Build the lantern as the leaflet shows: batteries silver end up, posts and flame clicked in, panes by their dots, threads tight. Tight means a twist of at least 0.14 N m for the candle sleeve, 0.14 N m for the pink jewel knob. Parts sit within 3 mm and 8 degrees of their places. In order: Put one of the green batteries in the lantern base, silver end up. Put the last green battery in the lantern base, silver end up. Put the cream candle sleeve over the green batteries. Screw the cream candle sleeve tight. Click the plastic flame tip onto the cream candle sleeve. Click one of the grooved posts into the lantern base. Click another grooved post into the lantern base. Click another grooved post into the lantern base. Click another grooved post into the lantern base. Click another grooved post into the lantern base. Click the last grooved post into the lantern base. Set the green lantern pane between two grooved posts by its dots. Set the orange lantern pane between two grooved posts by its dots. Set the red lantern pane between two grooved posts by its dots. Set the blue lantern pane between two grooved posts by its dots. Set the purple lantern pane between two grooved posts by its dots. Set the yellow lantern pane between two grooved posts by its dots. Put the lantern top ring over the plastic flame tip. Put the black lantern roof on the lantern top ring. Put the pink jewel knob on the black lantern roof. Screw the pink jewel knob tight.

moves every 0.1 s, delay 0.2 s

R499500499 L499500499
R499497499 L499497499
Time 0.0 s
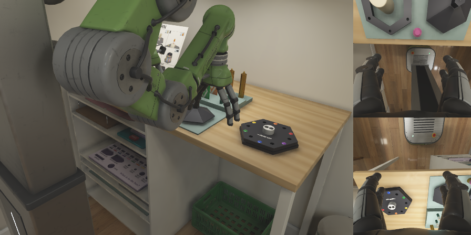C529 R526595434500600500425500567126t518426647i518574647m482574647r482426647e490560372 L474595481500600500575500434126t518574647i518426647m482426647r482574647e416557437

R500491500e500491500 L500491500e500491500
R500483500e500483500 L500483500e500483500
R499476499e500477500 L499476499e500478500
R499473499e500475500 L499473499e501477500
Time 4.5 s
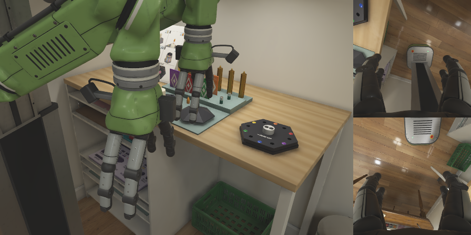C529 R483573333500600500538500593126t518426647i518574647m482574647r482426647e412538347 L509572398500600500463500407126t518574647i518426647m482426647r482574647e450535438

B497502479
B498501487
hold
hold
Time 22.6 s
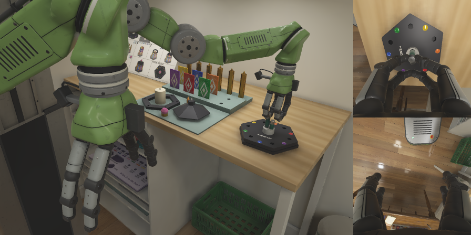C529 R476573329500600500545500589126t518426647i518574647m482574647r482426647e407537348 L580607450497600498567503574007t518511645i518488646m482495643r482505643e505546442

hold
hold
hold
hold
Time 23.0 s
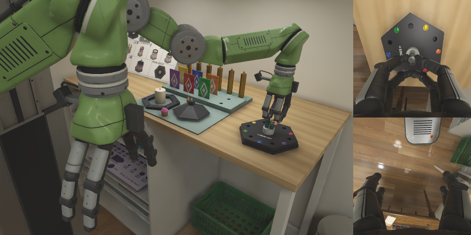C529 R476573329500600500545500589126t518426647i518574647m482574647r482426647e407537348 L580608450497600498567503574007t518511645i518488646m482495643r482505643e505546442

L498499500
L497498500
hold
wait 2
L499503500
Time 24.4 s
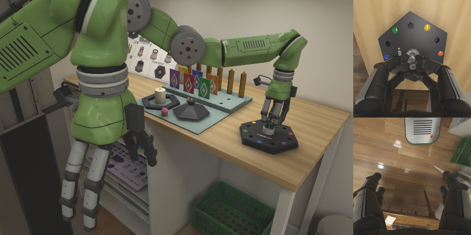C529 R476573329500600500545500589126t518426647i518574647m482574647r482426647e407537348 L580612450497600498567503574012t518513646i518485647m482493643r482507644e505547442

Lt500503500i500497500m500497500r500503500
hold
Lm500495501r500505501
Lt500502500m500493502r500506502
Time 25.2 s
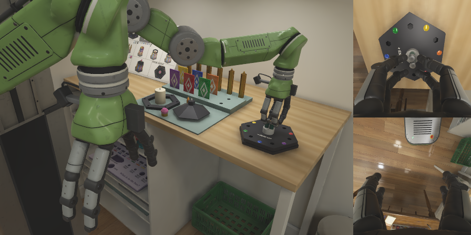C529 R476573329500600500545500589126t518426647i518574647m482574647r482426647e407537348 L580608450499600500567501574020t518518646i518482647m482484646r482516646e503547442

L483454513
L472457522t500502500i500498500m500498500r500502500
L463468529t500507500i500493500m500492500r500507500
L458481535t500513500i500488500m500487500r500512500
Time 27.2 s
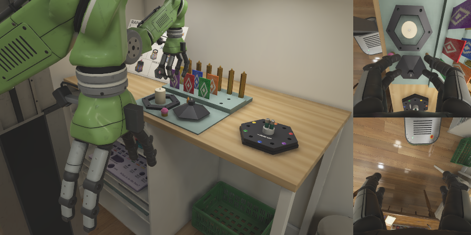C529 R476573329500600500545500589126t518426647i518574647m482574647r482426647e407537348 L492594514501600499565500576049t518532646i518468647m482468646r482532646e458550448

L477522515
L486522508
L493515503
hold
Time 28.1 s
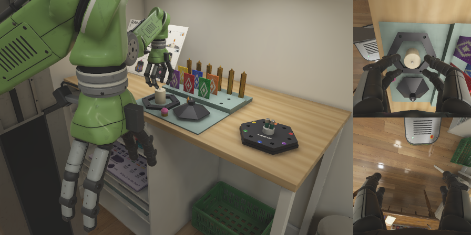C529 R476573329500600500545500589126t518426647i518574647m482574647r482426647e407538348 L482605522500600500565500576049t518532646i518468647m482468646r482532646e456552450

L500500500
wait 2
L501506499
L502512498
L501516498
L500516499
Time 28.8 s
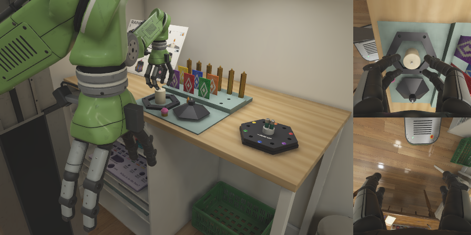C529 R476573329500600500545500589126t518426647i518574647m482574647r482426647e407538348 L482608521500600500565500576049t518532646i518468647m482468646r482532646e457553450

L499514499
L500510499t500498500i500503500m500502500r500498500
L499507500t500492500i500509500m500508500r500492500
L499505500t500489500i500512500m500511500r500488500
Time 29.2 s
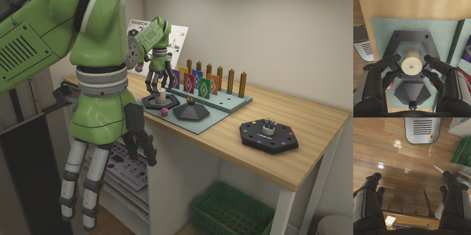C529 R476573329500600500545500589126t518426647i518574647m482574647r482426647e407538348 L482614521500600500565500576046t518531646i518469647m482469646r482531646e456555449

L499502500t500489500i500512500m500511500r500488500
Lt500498500i500502499m500501500r500499500
L499500499t500491497i500515494m500515495r500486495
Lt500478490i500534483m500533484r500467484
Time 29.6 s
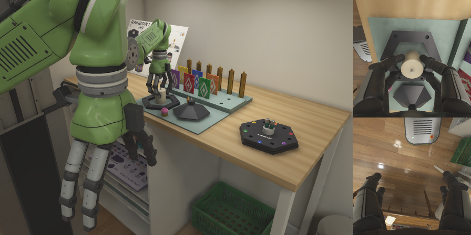C529 R476573329500600500545500589126t518426647i518574647m482574647r482426647e407538348 L482615521500600500565500576030t518523647i518477647m482477647r482523647e456555449

Lt500466481i500547470m500546470r500453470
Li500545471m500544472
Li500544472
Lt498471484r500455472
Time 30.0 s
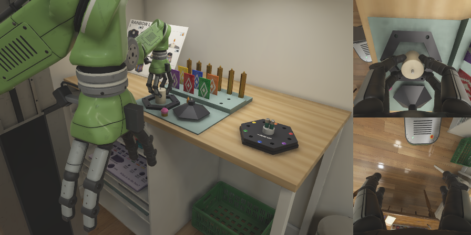C529 R476573329500600500545500589126t518426647i518574647m482574647r482426647e407538348 L482616521500600500565500576020t521518644i518481645m482480645r482521645e456555449

Lt497473485m500544472
hold
hold
L500487499
L500473499
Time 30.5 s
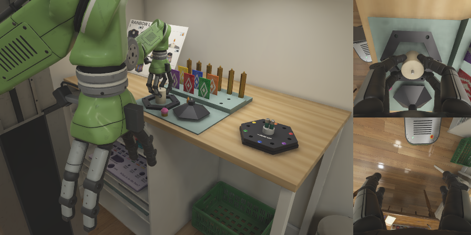C529 R476573329500600500545500589126t518426647i518574647m482574647r482426647e407538348 L482615521500600500565500576020t521517644i518481645m482480645r482521645e456555449

L500460499
L502453497500498500500
L514454489500490500500
L528462479499480500500
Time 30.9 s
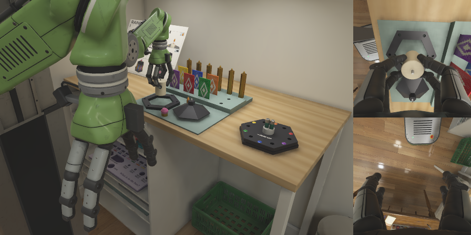C529 R476573329500600500545500589126t518426647i518574647m482574647r482426647e407538348 L483600521500600501564499576020t521517644i518481645m482480645r482521645e457550449

L540478471499472500500
L547493466499467500500t497473486i501543472m501544472r501455471
L549500464499465500500
Re500501500 L549501464500465500500i501543472m501544472r501455471e511504498
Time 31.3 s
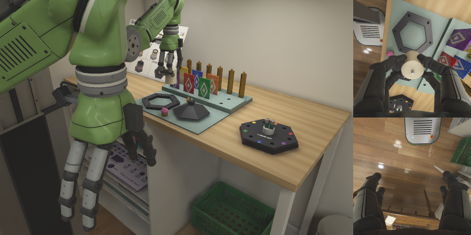C529 R476573329500600500545500589126t518426647i518574647m482574647r482426647e407538348 L499590510500600501531500595020t521517644i518481645m482480645r482521645e459549448

L550502463500465499500i501543473m501544472r501455471e513503499
L550502462499466499500i501543473m501544472r501455471e516503500
L548502462499466499500i501543473m501544472r501455471e520502501
L548501462500465499500i502543473m502544472r502455471e522500500
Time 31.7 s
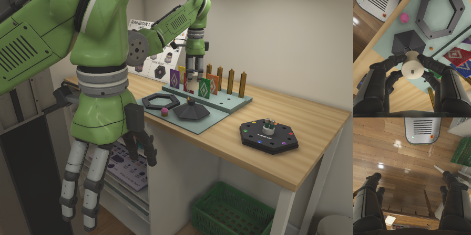C529 R476573329500600500545500589126t518426647i518574647m482574647r482426647e407538348 L521591495499600501481499598020t521517644i518482645m482480645r482521645e465551447

L547501461500465498500i502543473m502544472r502455471
L546501460499466498500i502543473m502544472r502455471
L546501460499465498500i502543473m502544472r502455471
L547501460500464499500i502543473m502544472r502455471
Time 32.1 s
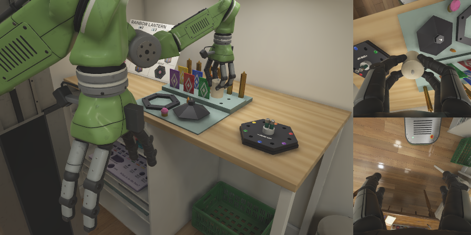C529 R476573329500600500545500589126t518426647i518574647m482574647r482426647e407538348 L544592477499600500430499571020t521517644i518482645m482480645r482521645e476552448

L547500460500464499500i502543473m502544472r502454471
L546500460499465498500i502543473m502544472r502454471
L544501461499464498500i502543473m502544472r502454471
L540502465500464498500i502543473m502544472r502454471
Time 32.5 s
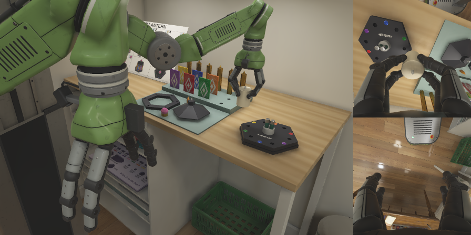C529 R476573329500600500545500589126t518426647i518574647m482574647r482426647e407538348 L563593463499600500405499532020t521517644i518482645m482480645r482521645e492552446

L530504474500475498500i502543473m502544472r502454471
L519506483500488498500i502543473m502544472r502454470
L508504492499495499500i502543473m502544472r502454470
L501501497i503543473m502544472r502454470
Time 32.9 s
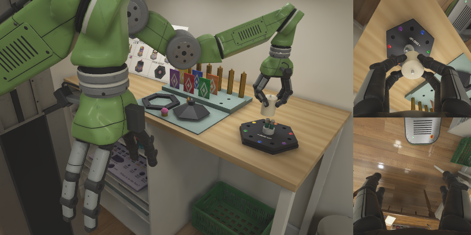C529 R477573329500600500545500589126t518426647i518574647m482574647r482426647e407538348 L578596452499600501400499495020t521517644i518481645m482480645r482521645e503550442

L498499500500500499500i503543473m503544472r503454470
Li503543473m503544472r503454470
L499499499500500499500i503543473m503544472r503454470
L499499499i503543473m503544472r503454470
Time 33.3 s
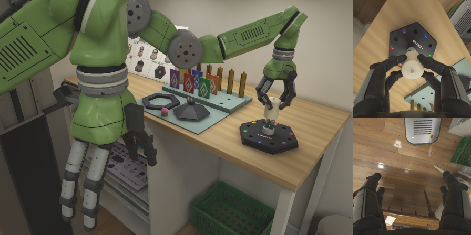C529 R476573329500600500545500589126t518426647i518574647m482574647r482426647e407538348 L578596452500600500400500495020t521517644i518481645m482480645r482521645e503550442

Lt496473486i503543473m503544472r503454470
Li503543473m503544472r503454470
Li503543473m503544472r503454470
Li503543473m503544472r503454470
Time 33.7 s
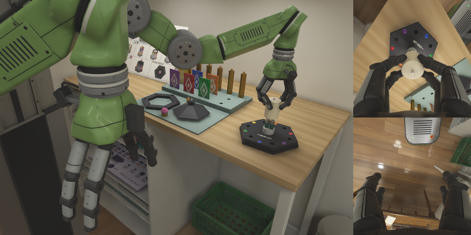C529 R476573329500600500545500589126t518426647i518574647m482574647r482426647e407538348 L578596451500600500400500494021t520518644i518482645m482480645r482521645e503550442

L497499500i503543473m503544472r503454470
Li503543474m503544472r503454470
Li503543474m503544472r503454470
L499498500i503542474m503544472r503454470
Li503542474m503544472r503454470
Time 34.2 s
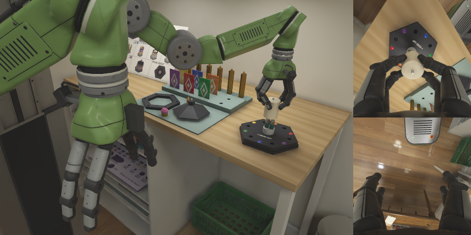C529 R476573329500600500545500589126t518426647i518574647m482574647r482426647e407538348 L577596452500600500400500494021t520518644i518482645m482480645r482521645e503550442

L499501500i504542474m503544472r503454470
L500505500i504542474m503544472r503454470
L501510500500500501500i504542474m504544472r503454470
L500514500i504542474m504544472r504454470
L499516500i504542474m504544472r504454470
L498517499i504542474m504544472r504454470
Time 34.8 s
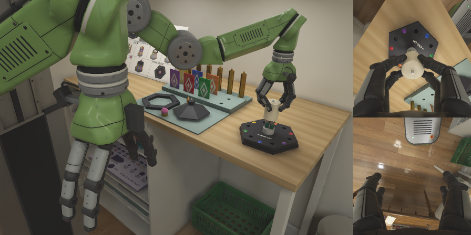C529 R476573329500600500545500589126t518426647i518574647m482574647r482426647e407538348 L578600452499600500400499494021t520518644i518482645m482480645r482521645e503550442

L498515499i504542474m504544472r504454470
L499512500i504542474m504544472r504454470
L499509500i504542474m504544472r504454470
L498507499i504542474m504544472r504454470
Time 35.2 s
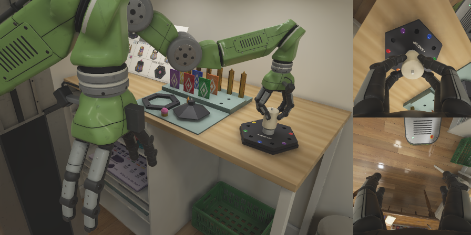C529 R476573329500600500545500589126t518426647i518574647m482574647r482426647e407538348 L578607452499600500400499494021t520518644i518482645m482480645r482521645e503552442

L498505499i504542474m504544472r504454469
L499503500i504542474m504544472r504454469
L499501500i504543473m504544472r504454469
Li504542474m504544472r504454470
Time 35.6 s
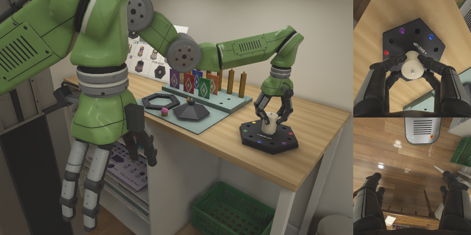C529 R476573329500600500545500589126t518426647i518574647m482574647r482426647e407538348 L578610452499600500400499494021t520518644i518482645m482480645r482521645e502552442

Li504542474m504544472r504454469
Li504542474m504544472r504454469
Li504542474m504544472r504454469
L498501500500509499500i504542474m504544472r504454469
L498501500500524499500i505542474m504544472r504454469
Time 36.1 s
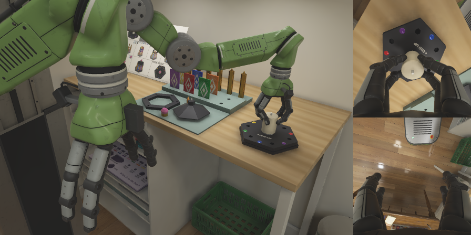C529 R476573329500600500545500589126t518426647i518574647m482574647r482426647e407538348 L578610452499600500400499496021t520518644i518482645m482480645r482521645e502552442

L498501500500538500500i505542474m504544472r504454469
L498501500500548500500i505542474m504544472r504454469
L498501500500554500500i505542474m505544472r504454469
L498501501500556500500i505542474m505544472r504454469
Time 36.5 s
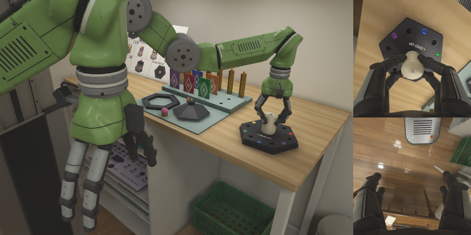C529 R476573329500600500545500589126t518426647i518574647m482574647r482426647e407538348 L578610452500600500415500553021t520518644i518482645m482480645r482521645e502552442

L498501501500556500500i505542474m505544472r504454469
L499501501500555500500i505542474m505544472r505454469
L499501501500555500500i505542474m505544472r505454469
L499501501500556500500i505542474m505544472r505454469
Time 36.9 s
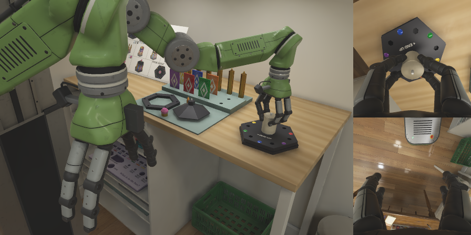C529 R476573329500600500545500589126t518426647i518574647m482574647r482426647e407538348 L578610452500600500481500598021t520518644i518482645m482480645r482521645e501552442

L499501501500556500500i505542474m505544472r505454469
L499501501500556500500i505542474m505544472r505454469
L500501501500556500500i505542474m505544472r505454469
L500501501501555500500i505542474m505544472r505454469
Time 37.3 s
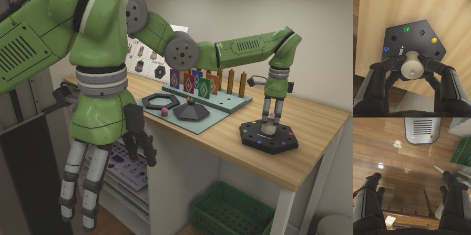C529 R476573329500600500545500589126t518426647i518574647m482574647r482426647e407538348 L578610452500600500551500586021t520518644i518481645m482480645r482521645e501551442

L500501501501556500500t496473486i505543474m505544472r505454469
L500501501500556500500i505543474m505544472r505454469
L500501501500555500500i505542474m505544472r505454469
L500501500500556500500i505543474m505544472r505454469
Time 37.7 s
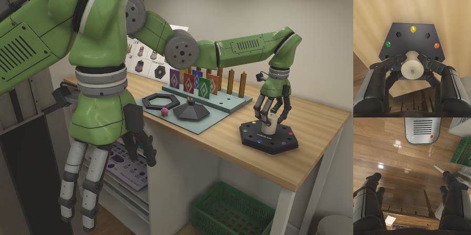C529 R476573329500600500545500589126t518426647i518574647m482574647r482426647e407538348 L578610452500600500598500522021t519518644i518481645m482480645r482521645e501550442

L500501500501556500500i505542474m505544472r505454469
L500501500501556500500i505543474m505544472r505454469
L500501500500556500500i505542474m505544472r505454469
L500501500500555500500i506542474m505544472r505454469
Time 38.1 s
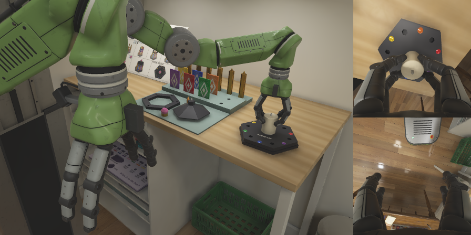C529 R476573329500600500545500589126t518426647i518574647m482574647r482426647e407538348 L578610452500600500582500443021t519518644i518481645m482480645r482521645e501548442

L500501500501556500500i506542474m505544472r505454469
L500501499501556500500i506542474m505544472r505454469
L500501499500553500500i506542474m505544472r505454469
L499501499500549500500i506542474m505544472r505454469
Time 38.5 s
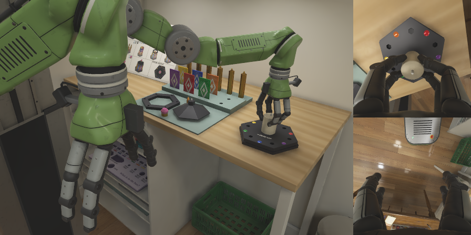C529 R476573329500600500545500589126t518426647i518574647m482574647r482426647e407538348 L578610452500600500514500401021t519518644i518481645m482480645r482521645e502546442

L499501499500536500500t499486494i503524490m503525489r503473488
L499501500500518500500t500499500i500501500m500501500r500499500
L499500500t500501500i500499500m500499500r500501500
Lt499501500i500499500m500499500
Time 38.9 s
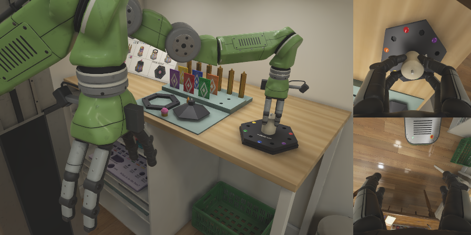C529 R476573329500600500545500589126t518426647i518574647m482574647r482426647e407538348 L578610452500600500463500407023t520519645i518480646m482479645r482523646e502545442

L499500499t499502500i500499500m500499500r500501500
L499499500t499502500i500498500m500499500r500501500
L498498500t499507500i500493500m500495500r500504500
Lt499509502i500492501m500494501r500505501
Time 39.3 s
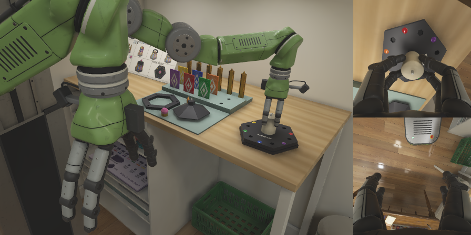C529 R476573329500600500545500589126t518426647i518574647m482574647r482426647e407538348 L578610452500600500463500407028t519522645i518478646m482476646r482525646e502545442

L499498500500491500500t499509502i500494501r500505501
L499498500500474500500t500503501m500498501r500502501
L499498500500459500500
L499499500501448500500r500499500
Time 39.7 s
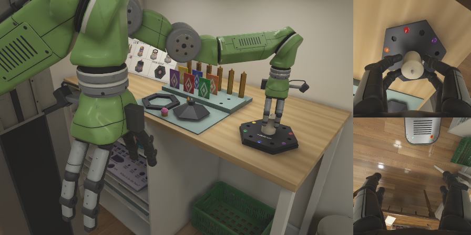C529 R476573329500600500545500589126t518426647i518574647m482574647r482426647e407538348 L578610452500600500488500401043t519530647i518471647m482471647r482530647e502545442

L499499500501443500500t500499500
L498499500500442499500
L498499500500442499500
L498499500500442500500
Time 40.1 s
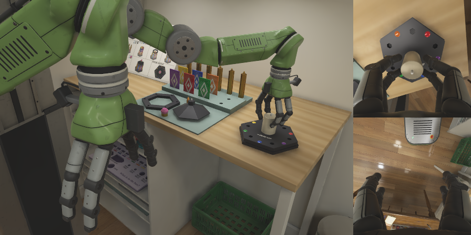C529 R476573329500600500545500589126t518426647i518574647m482574647r482426647e407538348 L578610452500600500558500418043t519529646i518471647m482471647r482529647e502547442

L499498500500441500500
L498499500500441500500
L498499500500441500500
L498499499500441500500
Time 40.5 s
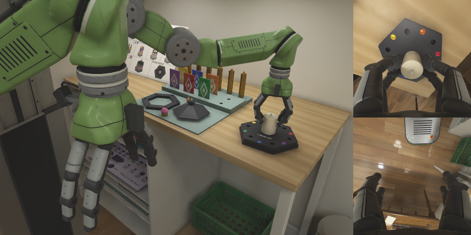C529 R476573329500600500545500589126t518426647i518574647m482574647r482426647e407538348 L578610452500600500600500492042t519529646i518471647m482471647r482529647e501549442

L498499499500441500500
L499499499501441500500
L499499499501442500500
L499499499500442499500
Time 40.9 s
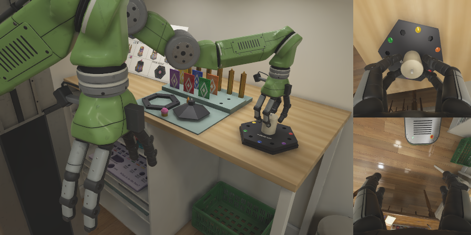C529 R476573329500600500545500589126t518426647i518574647m482574647r482426647e407538348 L578610452500600500569500572042t519529646i518471647m482471647r482529647e501550442

L498499500500441499500
L498499500500441500500
L499499499500442500500
L500499499500442500500
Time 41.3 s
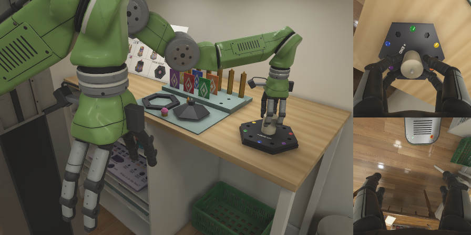C529 R476573329500600500545500589126t518426647i518574647m482574647r482426647e407538348 L578610452500600500478500597042t519529646i518471647m482471647r482529647e501552442

L499499499500441499500
L499499500500441499500
L499499500500442500500
L499498500500442500500
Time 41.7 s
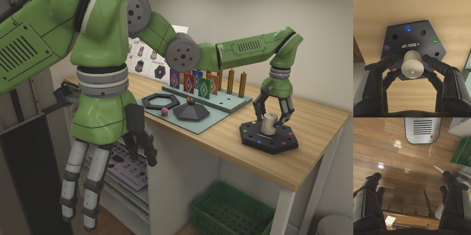C529 R476573329500600500545500589126t518426647i518574647m482574647r482426647e407538348 L578610452500600500416500554042t519529646i518471647m482471647r482529647e501552442

L499499499500443499500
L499499500500449499500
L499498500500463499500
L499499500500482500500
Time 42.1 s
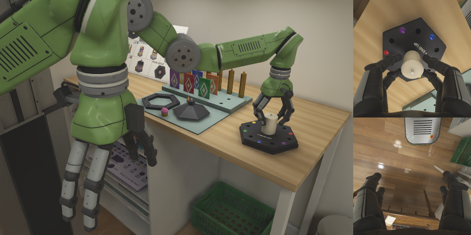C529 R476573329500600500545500589126t518426647i518574647m482574647r482426647e407538348 L578610452500600500405500468042t519529646i518471647m482471647r482529647e502553442

hold
hold
hold
L498499500t500495500i500506500m500506500r500494500
L498500500t500489500i500511500m500511500r500489500
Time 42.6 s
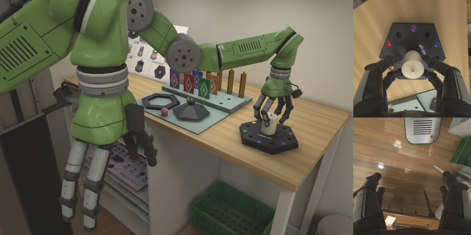C529 R476573329500600500545500589126t518426647i518574647m482574647r482426647e407538348 L578610452500600500408500460042t519529646i518471647m482471647r482529647e502553442

L498500500t500488500i500512500m500512500r500488500
Lt500496499i500506498m500506498r500493498
L499500500t500484493i500523489m500524489r500475489
L499501500t500472485i500540476m500541476r500459476
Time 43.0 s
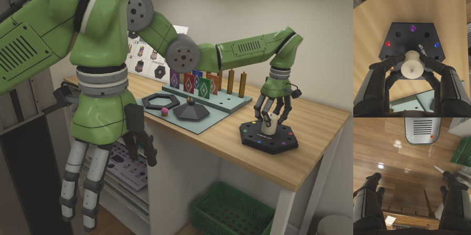C529 R476573329500600500545500589126t518426647i518574647m482574647r482426647e407538348 L578610452500600500408500460028t519522647i518478647m482477647r482522647e502553442

L499500500t499467481i500546470m500547469r500454469
L499500500i500544472m500545471
Lt498470484r500455471
hold
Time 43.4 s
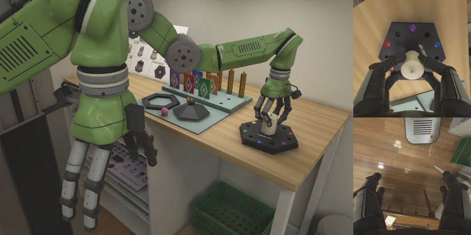C529 R476573329500600500545500589126t518426647i518574647m482574647r482426647e407538348 L578611452500600500408500460023t520519645i518480645m482480645r482520645e502553442

Lm500544472
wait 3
L499500500500517500500
L499500500500535500500
L499500500500548500500
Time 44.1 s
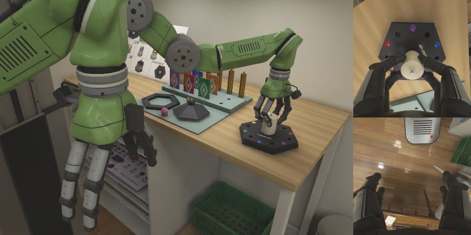C529 R476573329500600500545500589126t518426647i518574647m482574647r482426647e407538348 L578611452500600500403500477023t520519645i518480645m482480645r482520645e502553442

L499500500500555500500
L499500501500558500500
L499500501500559500500
L499500501500559501500
